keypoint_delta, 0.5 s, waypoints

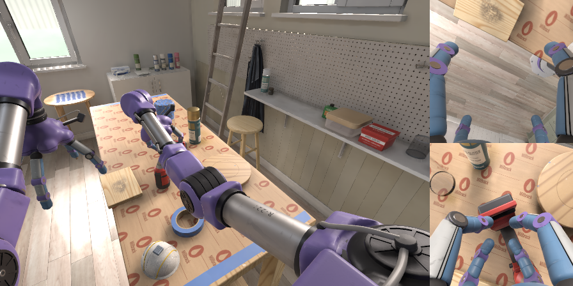R -197 507 763, 25 90 37, 14 34 -93, 48, tips 0 -34 179, 33 0 178, 0 34 179, -33 0 179. L -452 412 468, 0 100 0, 97 0 24, 195, tips 0 110 179, 110 0 179, 0 -110 179, -110 0 179. Camera 1551, 0 54 84, 100 0 0

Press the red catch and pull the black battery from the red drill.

R502510504500498503501501495t500499501i500500500m500500500r500500500 L500500500
